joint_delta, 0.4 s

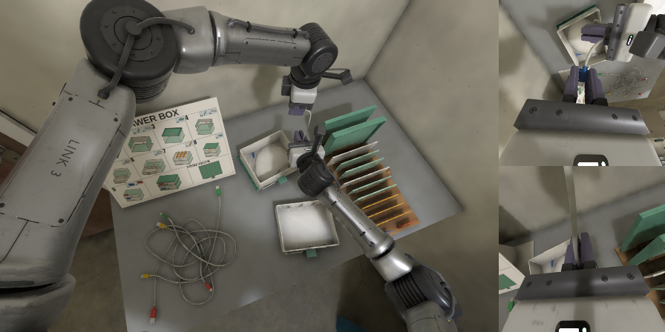R joints 37 21 -62 89 -14 -36 -119, 623 -21 182, 87 38 -32, 40 -91 0, 3. L joints 101 4 -122 63 116 -69 -27, 626 13 312, -1 0 -100, -98 -21 1, 14. Torso joints 576. Base. Head 17 66. Camera 217 18 802, 39 12 -91, 29 -96 0

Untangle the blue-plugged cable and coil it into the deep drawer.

R493429517356429583534498 L446492488428490515525486 B500500500
